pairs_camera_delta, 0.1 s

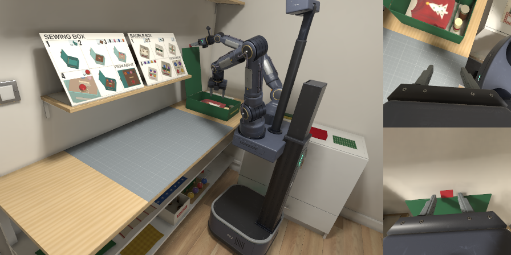R 21 -660 1750, -82 2 57, 53 -33 78, 53. L 169 -214 1449, 6 63 77, 95 20 -23, 68. Base. Camera 684, 9 -89 -45

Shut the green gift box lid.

R: position x=-12 y=+0 z=+7 rotation rx=+0.1 ry=+0.0 rz=+0.2 | L: position x=+0 y=+0 z=+0 | base forward=+0 left=+0 turn_left=+0.0
